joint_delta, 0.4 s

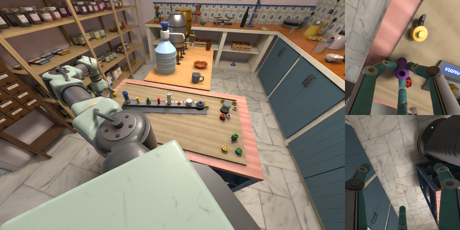R joints 110 69 -87 112 -126 136 84, 396 -380 268, 0 0 -100, 0 100 0, 142, tips 0 -82 147, 71 41 147, -71 41 147. L joints 94 117 -107 48 -110 94 -81, -35 822 56, 0 0 -100, 95 31 0, 26, tips 0 19 147, 20 -11 147, -19 -11 147. Torso joints 358. Base. Head 61 48. Camera 60 70 571, 32 59 -74, 87 -48 0

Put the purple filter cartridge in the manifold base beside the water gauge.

L583511534500367569472483t500494497i493504497m508504497 B500500500
